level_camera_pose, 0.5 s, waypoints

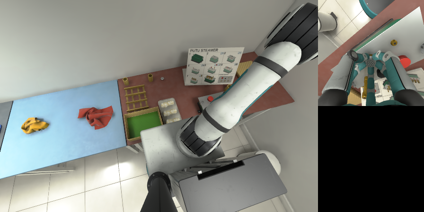R 461 795 401, 0 100 0, -26 0 97, 22, tips 0 -20 147, 18 -6 147, 11 15 147, -12 15 147, -19 -6 146. Base. Camera 936, 0 90 43, 100 0 0
R615699350500600500474500597022t500500500i500500500m500500500r500500500l500500500 B500500500

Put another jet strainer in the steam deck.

R615703350500600499475501597008t500514492i481505490m488483488r512484489l516507491
